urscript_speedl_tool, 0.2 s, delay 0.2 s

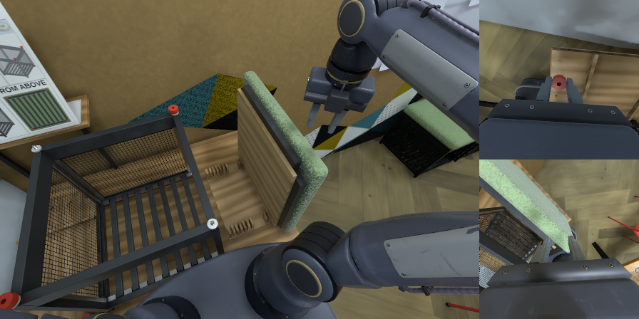R 182 355 347, -1 100 3, 95 1 -30, 36. L -667 746 -86, 0 100 0, -38 0 92, 29. Base. Camera 881, 0 82 58, 100 0 0

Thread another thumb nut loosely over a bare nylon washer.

speedl(in_tool([0.001, 0.002, 0.000, 0.00, 0.00, 0.00]), a=5) # right
rq_move(172) # right
speedl(in_tool([-0.052, 0.002, -0.234, 0.00, 0.00, 0.00]), a=5) # left
rq_move(202) # left
set_base([0.000, 0.000, 0.00])
